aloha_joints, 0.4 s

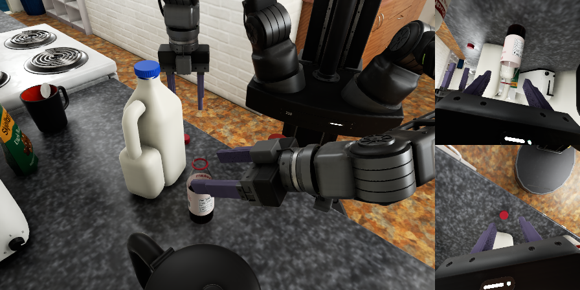R joints -47 -9 -54 123 -30 62 -15, 382 -314 120, 1 0 -100, -39 92 0, 54. L joints 15 73 61 63 -16 59 -77, 602 -155 148, -12 -88 -47, 99 -14 0, 76. Torso joints 576. Camera 934 -22 512, -71 -27 -65, -37 93 2
[0.270, 1.272, 1.059, 1.101, -0.287, 1.028, -1.339, 0.69, -0.826, -0.152, -0.939, 2.154, -0.532, 1.085, -0.261, 0.49, 0.576]

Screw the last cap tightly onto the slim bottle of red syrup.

[0.458, 1.332, 1.091, 1.222, -0.250, 0.960, -1.461, 0.69, -0.759, 0.097, -1.046, 2.183, -0.348, 0.832, -0.475, 0.49, 0.576]
